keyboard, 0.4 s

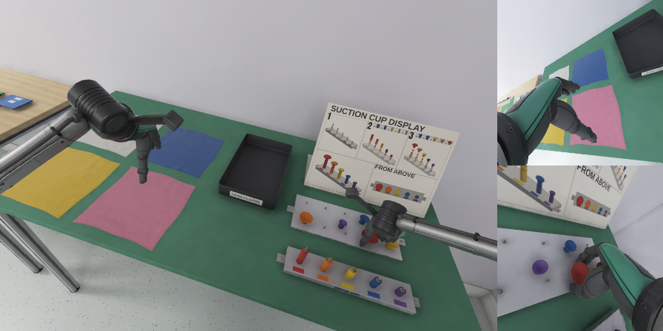R 431 597 387, -1 100 0, 81 1 59, 44, tips 15 17 124, 24 75 125, 6 76 125, -10 41 66, -21 39 60. L -188 391 424, 0 100 0, 5 0 -100, 96, tips 15 12 123, 21 -106 124, 4 -106 125, -13 -107 122, -28 -104 102. Base. Camera 619, 8 67 74, 99 -11 0

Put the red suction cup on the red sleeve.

R> x14 thumb 0 5 0 index 0 -6 0 middle 0 -6 0
